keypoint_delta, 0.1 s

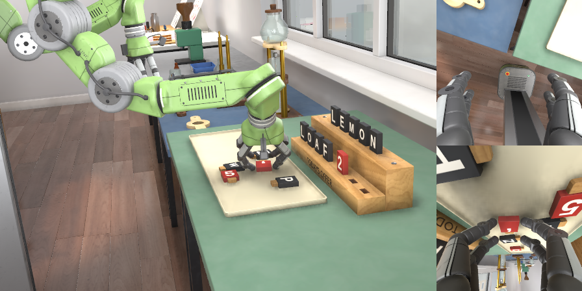R 74 431 1213, 2 82 57, -100 0 3, 39, tips 18 -28 146, 18 27 146, -18 28 146, -18 -28 147. L -241 313 1597, 7 100 -2, 45 -5 -89, 126, tips 18 74 147, 18 -74 147, -18 -74 147, -18 74 147. Base. Camera 460, -2 31 95, 100 8 0

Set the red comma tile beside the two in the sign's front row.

R500501500490500501509500500t500507500i500492500m500493500r500508500 L500500500 B500500500
